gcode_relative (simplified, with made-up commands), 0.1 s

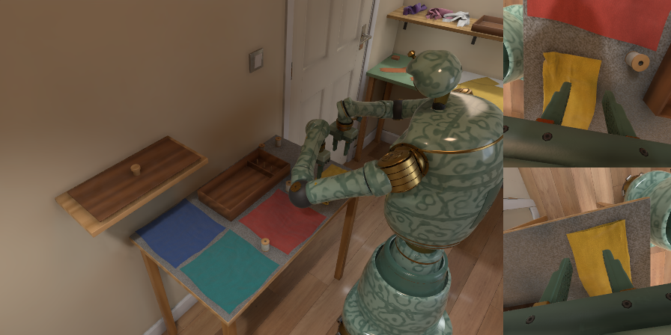R 445 -102 114, 0 0 -100, -100 0 0, 43. L 447 99 113, -1 1 -100, 100 -1 -1, 44. Base. Camera -172 1125 1106, 53 -57 -63, -74 -67 -3

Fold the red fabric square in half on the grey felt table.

M100 (base) 0.0 11.8 0.0
